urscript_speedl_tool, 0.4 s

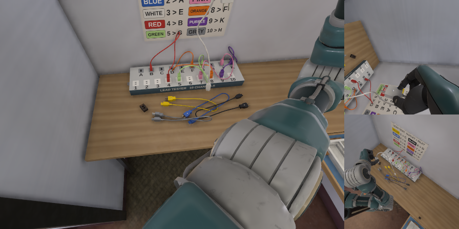R 121 134 417, -7 73 69, -100 0 -10, 5, tips 19 32 124, 18 58 125, 6 45 63, -10 43 56, -22 42 50. Base. Head -45 57. Camera 693, 0 84 54, 100 0 0

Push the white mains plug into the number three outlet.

speedl(in_tool([0.000, 0.000, 0.000, 0.00, 0.00, 0.00]), a=5)
rq_move(255)
set_thumb([0.000, 0.000, 0.000])
set_index([0.000, 0.000, 0.000])
set_middle([0.000, 0.000, 0.000])
set_ring([0.000, 0.000, 0.000])
set_little([0.000, 0.000, 0.000])
set_base([0.000, 0.000, 0.000])
set_head([0.00, 0.00])
